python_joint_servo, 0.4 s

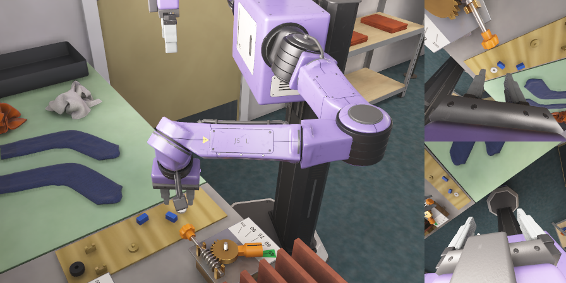R joints 136 8 81 94 102 105 -133, 352 70 364, 0 0 -100, 0 -100 0, 94. L joints 106 99 69 115 -46 -101 -55, 376 409 129, -3 -29 -96, 98 -20 3, 42. Torso joints 729. Base. Camera 419 1063 749, -15 -80 -58, -98 18 0
right.servo_j([2.368, 0.140, 1.415, 1.632, 1.777, 1.837, -2.315])
right.gripper.move(0.094)
left.servo_j([1.856, 1.731, 1.207, 2.012, -0.806, -1.766, -0.958])
left.gripper.move(0.042)
torso.move(0.729)
base.move(0.000, 0.000, 0.000)

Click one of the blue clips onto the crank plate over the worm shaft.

left.servo_j([1.836, 1.559, 1.166, 2.106, -0.977, -1.718, -1.018])
base.move(0.000, 0.000, -0.001)
